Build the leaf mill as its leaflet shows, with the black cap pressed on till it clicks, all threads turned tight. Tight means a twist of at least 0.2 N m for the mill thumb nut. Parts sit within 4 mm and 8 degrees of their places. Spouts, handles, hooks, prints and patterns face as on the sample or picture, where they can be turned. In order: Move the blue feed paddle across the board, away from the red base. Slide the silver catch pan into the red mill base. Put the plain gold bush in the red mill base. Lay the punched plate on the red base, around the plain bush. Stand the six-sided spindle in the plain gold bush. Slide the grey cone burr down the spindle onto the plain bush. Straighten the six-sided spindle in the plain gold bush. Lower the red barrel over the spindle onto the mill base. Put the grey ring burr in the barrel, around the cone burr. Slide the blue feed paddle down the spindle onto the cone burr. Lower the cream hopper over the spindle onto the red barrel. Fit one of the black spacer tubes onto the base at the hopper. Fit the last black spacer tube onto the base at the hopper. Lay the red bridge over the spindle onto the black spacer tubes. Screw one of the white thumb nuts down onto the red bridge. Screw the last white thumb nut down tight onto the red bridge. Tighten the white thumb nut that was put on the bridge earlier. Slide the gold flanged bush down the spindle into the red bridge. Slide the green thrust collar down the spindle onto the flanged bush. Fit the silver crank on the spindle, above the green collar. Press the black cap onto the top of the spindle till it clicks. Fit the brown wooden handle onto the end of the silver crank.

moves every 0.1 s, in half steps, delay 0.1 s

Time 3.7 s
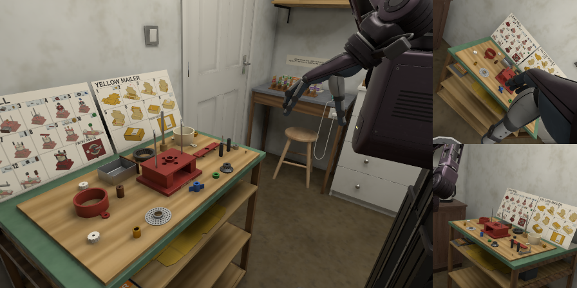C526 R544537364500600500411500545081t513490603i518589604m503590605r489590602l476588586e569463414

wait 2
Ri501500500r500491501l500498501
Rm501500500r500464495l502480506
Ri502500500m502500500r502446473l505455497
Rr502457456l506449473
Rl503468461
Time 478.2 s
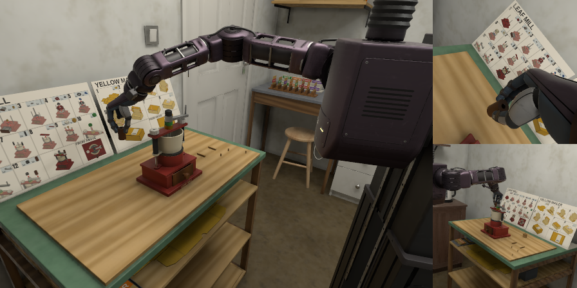C526 R431573428499600500403499526014t513523604i520549606m505550605r492535548l482535543e510514453

R570428563500488497500
R573432563500490497500
R577438564501490498500r500501499
R580444564500490500500
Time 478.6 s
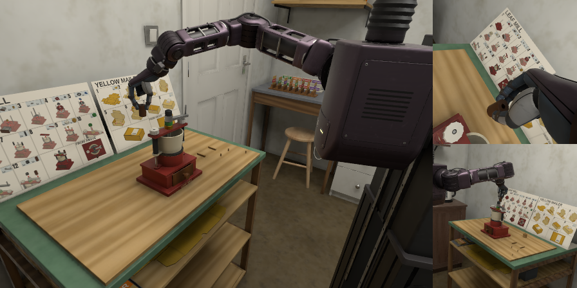C526 R445559441499600500402500518014t513523604i520549606m505550605r491535548l482536543e524505468

R586452563500490500500
R587460562500490500500
R586474556500490497500e594506550
R576486544500490497500e579508537
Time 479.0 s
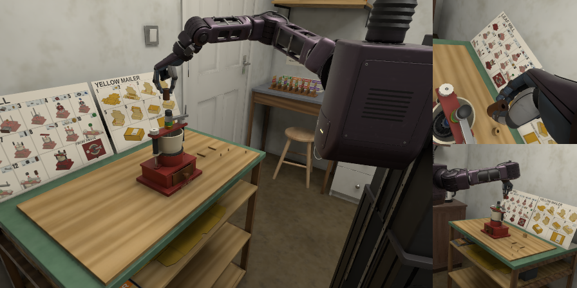C526 R461550454499600500401499511014t513523604i520549606m505550605r491536547l482536543e543503481

R559496530
R535500517501496498500
hold
hold
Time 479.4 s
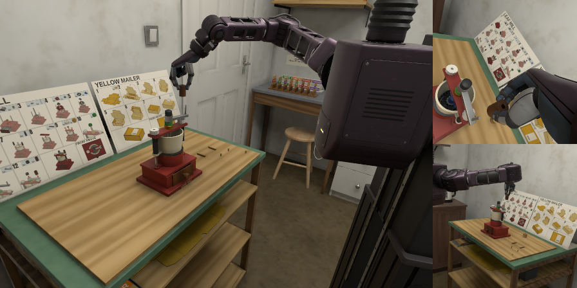C526 R472549460499600500400499507014t513523604i520549606m505550605r491536547l482536543e556505487

R500500497
hold
R503502497
R508512491497500497500
R513522485495500496500
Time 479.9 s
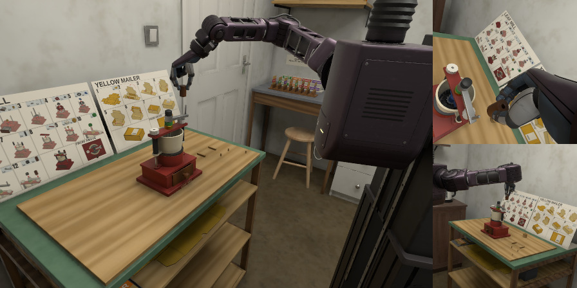C526 R472549460500600500400500507014t513523604i520549606m505550605r491536547l482536543e556505487

R513526485
R509522489498500499500t500513497i499494498
R505518494
R503516497
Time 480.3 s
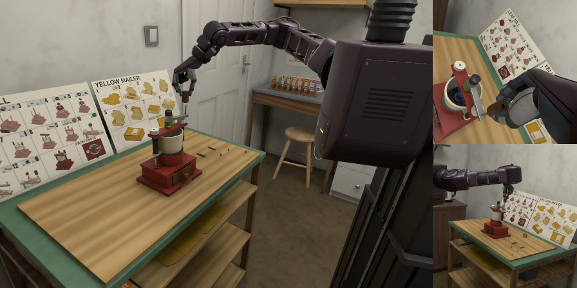C526 R474554457502600498400502507014t513523604i520549606m505550605r491536547l482536543e556507488

R501514498
R501512498
hold
hold
